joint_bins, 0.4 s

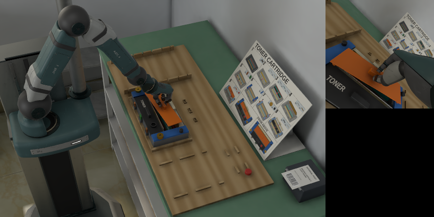R joints -94 26 126 -9 3, 8 493 101, -3 0 -100, -3 100 0, 0, tips 15 36 124, 16 57 125, 6 45 62. Torso joints 674. Base. Camera 1244 47 1386, -66 24 -71, 34 94 0

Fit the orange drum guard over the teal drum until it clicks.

132 125 129 129 128 0 128 128 128 128 128 128 128 128 128 128 128 128 128
